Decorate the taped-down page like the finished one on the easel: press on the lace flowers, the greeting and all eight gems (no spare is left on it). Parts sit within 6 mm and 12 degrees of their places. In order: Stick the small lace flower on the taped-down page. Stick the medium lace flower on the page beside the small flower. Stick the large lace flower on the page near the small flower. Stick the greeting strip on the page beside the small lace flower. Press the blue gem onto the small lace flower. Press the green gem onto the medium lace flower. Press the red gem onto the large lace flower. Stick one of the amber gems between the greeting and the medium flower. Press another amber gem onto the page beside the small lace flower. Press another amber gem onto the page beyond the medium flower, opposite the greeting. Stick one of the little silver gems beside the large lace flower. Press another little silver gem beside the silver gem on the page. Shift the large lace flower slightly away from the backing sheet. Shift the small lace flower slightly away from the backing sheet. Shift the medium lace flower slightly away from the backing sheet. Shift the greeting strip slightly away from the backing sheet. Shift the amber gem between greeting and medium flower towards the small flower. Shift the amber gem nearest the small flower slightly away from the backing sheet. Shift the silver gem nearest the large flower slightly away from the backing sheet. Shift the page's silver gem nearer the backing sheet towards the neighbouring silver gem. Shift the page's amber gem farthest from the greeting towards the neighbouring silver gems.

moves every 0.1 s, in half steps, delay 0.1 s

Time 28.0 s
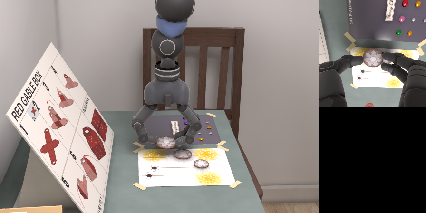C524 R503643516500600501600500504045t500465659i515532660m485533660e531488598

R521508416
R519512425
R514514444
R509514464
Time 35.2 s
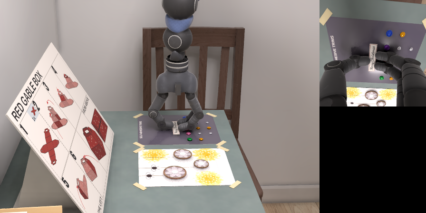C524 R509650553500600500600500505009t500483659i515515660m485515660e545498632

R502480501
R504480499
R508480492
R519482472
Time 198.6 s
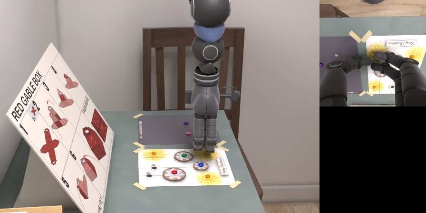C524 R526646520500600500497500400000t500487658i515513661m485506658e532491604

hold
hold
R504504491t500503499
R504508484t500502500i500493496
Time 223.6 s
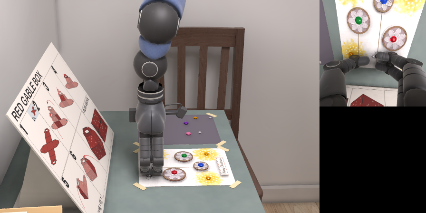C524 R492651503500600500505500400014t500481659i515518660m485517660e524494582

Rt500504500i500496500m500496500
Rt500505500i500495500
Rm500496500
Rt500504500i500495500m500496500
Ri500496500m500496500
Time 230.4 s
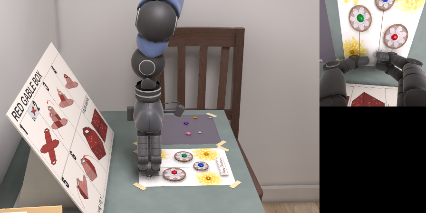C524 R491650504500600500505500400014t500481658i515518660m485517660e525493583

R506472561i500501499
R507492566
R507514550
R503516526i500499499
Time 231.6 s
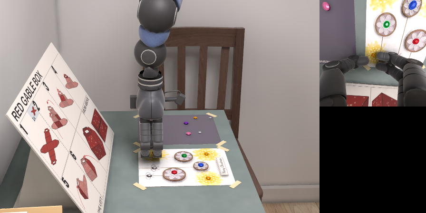C524 R492649518500600500505500400016t500480658i515519660m485518660e528494596

R504504499
R504500499500502500500
hold
R502498501m500501501
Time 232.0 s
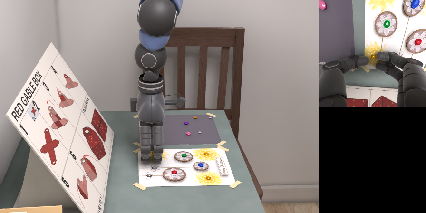C524 R492651518500600500505500400016t500480658i515518660m485518660e527495595

Rt500500501i500500501
Rt500504501i500496501m500497501
Rt500505500m500495500
R502500499t500505500i500495500
Rt500504500i500495500m500495500
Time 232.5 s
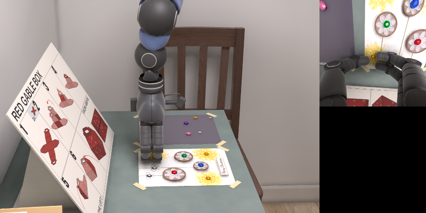C524 R492651518500600500504500400011t500482659i515516660m485516660e528495596

Rt500503500i500495500m500495500
Rt500498500i500495500
Ri500495500m500495500
Rt500500499i500499500m500500499
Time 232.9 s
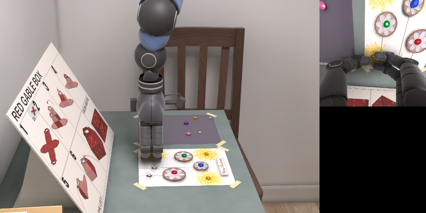C524 R492651518500600500504500400003t500485659i515512660m485511660e527495595

Rt500504499i500498499m500499499
Rt500506498i500497498m500499499
Ri500496498m500498499
R502498501t500506498i500495498m500497499
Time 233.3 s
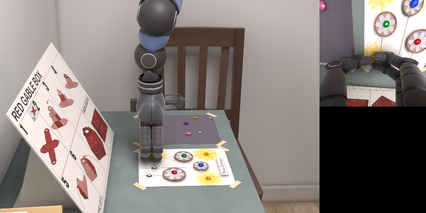C524 R492651518500600500504500400002t500485658i515511660m485509659e527495595

R502496499i500494497
Rt500505497
R502494499t500505497i500493497
R502492499
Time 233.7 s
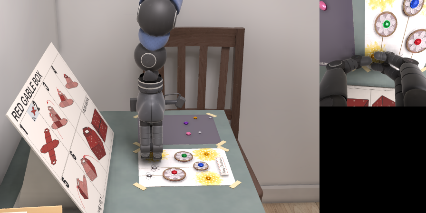C524 R492651518500600500504500400000t500486659i515512660m485506658e528495596

R502490499
R504488501
R504486501
R502482501
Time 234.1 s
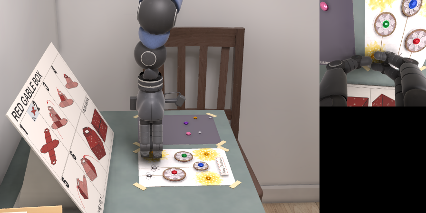C524 R492649518500600500504500400000t500486659i515512661m485506658e528494596

R502480499
R502484499
hold
hold
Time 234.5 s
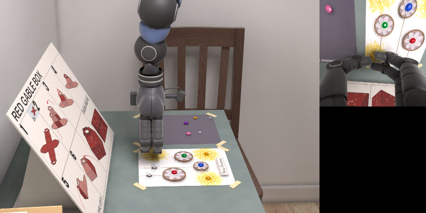C524 R492646518500600500504500400000t500486659i515512661m485506658e529493597

hold
R505504495t500504498i500493497
R504508491i500494497m500500501
R504510491t500503499m500501501
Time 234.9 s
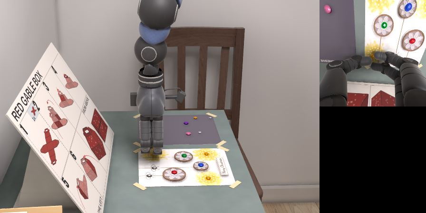C524 R492647517500600500504500400000t500486659i515512661m485506658e528493596

R502508493t500502499i500495497
R503506497
R501504498
R502502499t500502499m500501501
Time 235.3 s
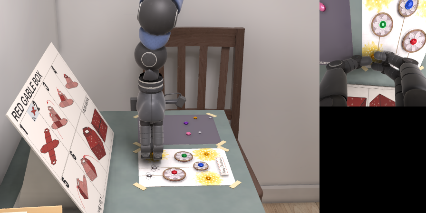C524 R493650516500600500504500400001t500486659i515512661m485507659e527494594

R502500499i500496498
hold
R502498499m500501500
hold
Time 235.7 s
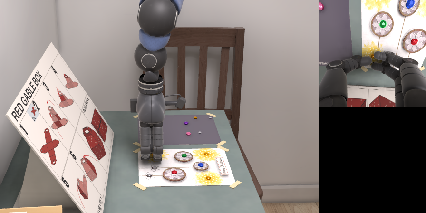C524 R492650516500600500504500400001t500486659i515512661m485507660e527494594

hold
Rt500501499i500497498
Ri500499500
Rt500499500i500501500
Rt500498500i500503500m500502500
Rt500496500i500504500m500504500
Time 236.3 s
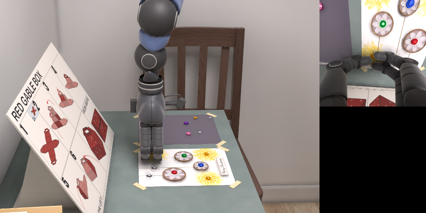C524 R492650516500600500504500400002t500486659i515512661m485508659e527495594

Rt500495500i500505500m500505500
Rt500495500i500506500m500509501
Ri500504500
hold
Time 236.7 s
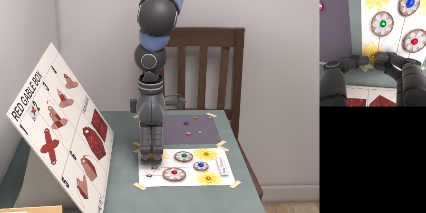C524 R492651516500600500504500400013t500480659i515518661m485515660e527495594

Rm500502500
R504496499
R504490499t500501500
R503484497
R509486485
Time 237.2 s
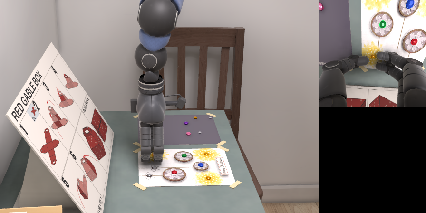C524 R493650516500600500504500400017t500479659i515519661m485518660e527494594

R514494474
R513504478
R506512492
R502510501
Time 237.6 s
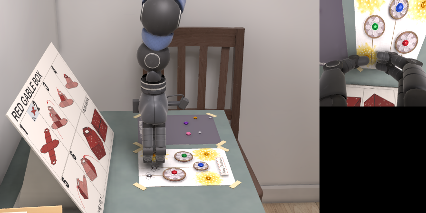C524 R494649512500600500504500400016t500480659i515519661m485518660e527493590

R502504501t500499501i500500499
hold
Rt500498502
R502500499
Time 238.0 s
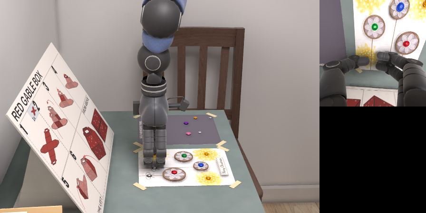C524 R494650512500600500504500400015t500481657i515519660m485518660e526494590

R502492499
R504482501
R518468499500496500500
R534454495500492500500t500496500i500504500m500504500
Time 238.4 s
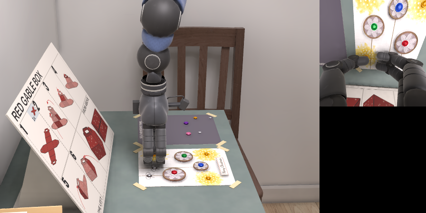C524 R494649512500600500504500400016t500479659i515519660m485518660e527493591

R551440489500490500500t500488500i500512500m500513500e513478519
R563430487500490500500t500483504i500520508m500521508
R569424486500488500500t500481513i500524518m500524518
R566424484500488500500t500476516i500522515m500521514
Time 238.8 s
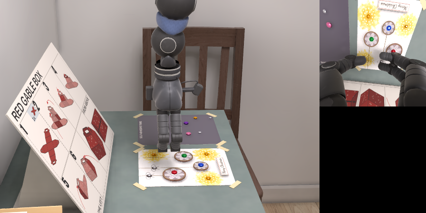C524 R504637510500600500511500401037t500469660i515529662m485529662e530487595

R562428485502488499500t500474512i500522508m500521508
R557436487501490498500t500473506i500528503m500528503
R543452491501492498500t500470502i500526502m500527502
R530468494t500472500i500526501m500527501
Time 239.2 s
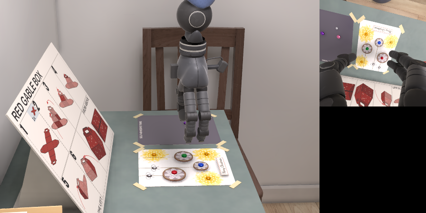C524 R517622506499600500519500402097t500439677i515559677m485558678e535479598

R515484496t500483501i500521500m500521500
R506494498500498500500m500514499
Rt500496500
Rt500496499
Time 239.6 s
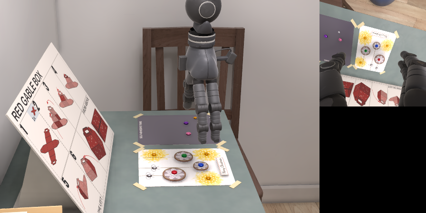C524 R520619506499600500522500402152t500412678i515589678m485589678e537476598

R504496501
Rt500498499
hold
hold
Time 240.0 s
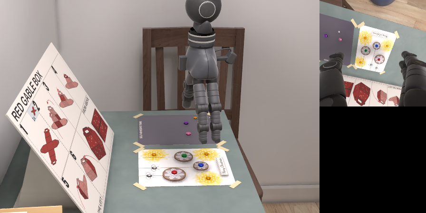C524 R520618506499600500522500402152t500408677i515590678m485590678e537476598

hold
hold
hold
hold
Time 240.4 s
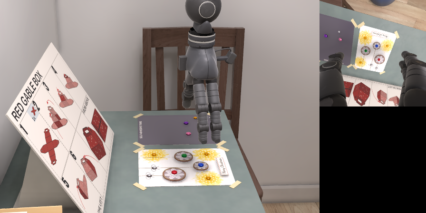C524 R520619506500600500522500402152t500408677i515590678m485590678e537476598

hold
hold
hold
hold
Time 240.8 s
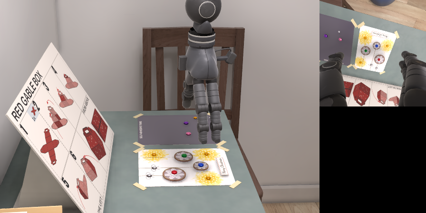C524 R520619506500600500522500402152t500408677i515590678m485590678e537476598

done
